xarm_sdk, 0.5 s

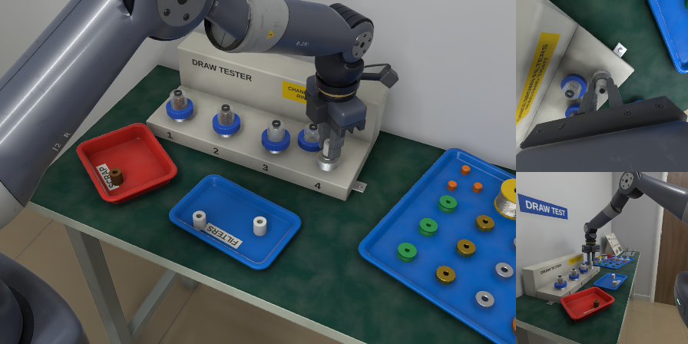R 642 -193 75, 1 0 -100, -52 -86 0, 20. Base. Camera -19 -460 722, 60 37 -71, 53 -85 0
arm.set_servo_cartesian([641.7, -193.5, 74.8, -179.7, -0.7, -31.1])
arm.set_gripper_position(157)
base.move(0.0, 0.0, 0.0)

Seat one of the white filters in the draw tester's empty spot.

arm.set_servo_cartesian([640.7, -193.5, 65.2, -179.8, -0.5, -31.1])
arm.set_gripper_position(119)
base.move(0.1, -0.1, 0.0)
